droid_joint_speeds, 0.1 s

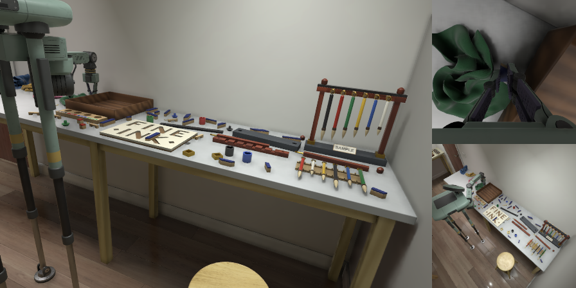R joints -69 99 99 49 78 89 -10, 709 482 840, 0 0 -100, 51 -86 0, 13. Torso joints 618. Base. Camera -377 -1112 1243, 81 46 -36, 52 -85 8

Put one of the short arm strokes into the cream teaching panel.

[-0.03, 0.26, -0.14, 0.07, -0.10, 0.25, 0.33, 1.00, 0.000, 0.000, 0.000, 0.00]
